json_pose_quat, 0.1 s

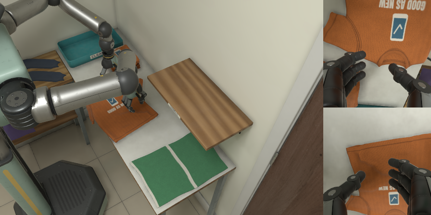R 550 -85 879, 5 -7 -100, -100 -5 -4, 44, tips 0 -32 145, 23 30 147, 0 30 146, -23 30 147. L 540 171 866, 0 -1 -100, -100 -6 0, 44, tips 0 32 145, 23 -30 146, 0 -30 147, -23 -30 147. Base. Camera 120 -1015 2130, 33 53 -78, 85 -52 1
{"right": {"position": [0.550, -0.085, 0.879], "rotation": [0.010, 0.724, -0.688, 0.042], "gripper": 0.044, "thumb": [0.000, -0.032, 0.145], "index": [0.023, 0.030, 0.147], "middle": [0.000, 0.030, 0.146], "ring": [-0.023, 0.030, 0.147]}, "left": {"position": [0.540, 0.171, 0.866], "rotation": [0.004, 0.728, -0.686, 0.005], "gripper": 0.044, "thumb": [0.000, 0.032, 0.145], "index": [0.023, -0.030, 0.146], "middle": [0.000, -0.030, 0.147], "ring": [-0.023, -0.030, 0.147]}, "base": [0.000, 0.000, 0.000]}

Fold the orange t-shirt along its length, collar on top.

{"right": {"position": [0.567, -0.080, 0.861], "rotation": [0.015, 0.731, -0.681, 0.041], "thumb": [0.000, -0.033, 0.145], "ring": [-0.023, 0.031, 0.147]}, "left": {"position": [0.552, 0.174, 0.851], "rotation": [-0.001, 0.734, -0.680, 0.008]}}
